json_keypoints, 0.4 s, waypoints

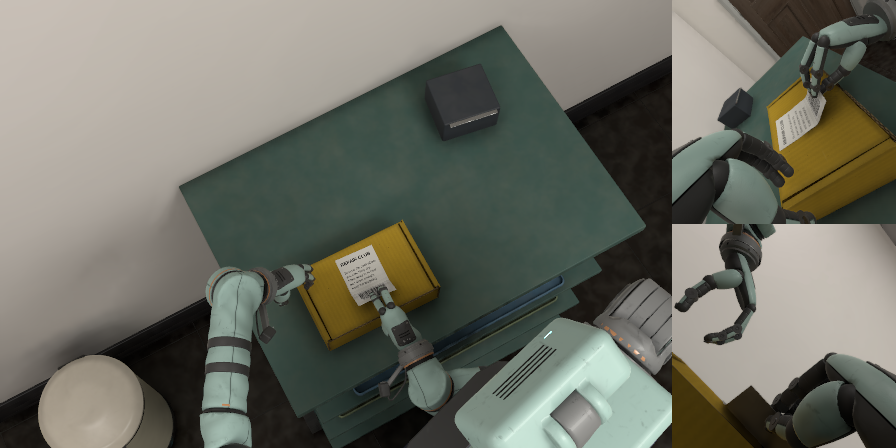R 402 -73 875, 82 -27 -50, 47 -15 87, 0, tips 13 34 103, 17 41 105, 2 41 104. L 507 30 897, 0 0 -100, 6 100 0, 36, tips 13 -15 105, 18 -63 105, 3 -63 105. Base. Camera 55 253 2469, 29 -22 -93, -70 -72 -5
{"right": {"points": [303.2, -40.6, 935.1, 397.5, -71.3, 866.7, 406.9, -74.4, 884.0], "thumb": [12.6, 34.4, 103.2], "index": [17.4, 41.1, 104.9], "middle": [2.3, 41.1, 104.4]}, "left": {"points": [507.5, 29.8, 1016.7, 508.8, 57.3, 896.7, 505.7, 1.8, 896.8], "thumb": [13.0, -15.2, 104.8], "index": [17.8, -63.4, 105.2], "middle": [3.5, -63.2, 105.3]}, "base": [0.0, 0.0, 0.000]}

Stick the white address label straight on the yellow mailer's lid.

{"right": {"points": [303.2, -40.0, 935.4, 397.3, -70.7, 866.8, 406.9, -73.8, 884.4], "thumb": [13.1, 33.8, 103.2], "middle": [2.2, 41.0, 104.4]}, "left": {"points": [497.3, -23.6, 1008.9, 499.9, 4.0, 888.9, 494.5, -51.0, 888.9], "thumb": [13.0, -15.3, 104.8], "index": [17.8, -63.7, 104.9], "middle": [3.5, -63.0, 105.8]}, "base": [0.0, -0.2, 0.000]}
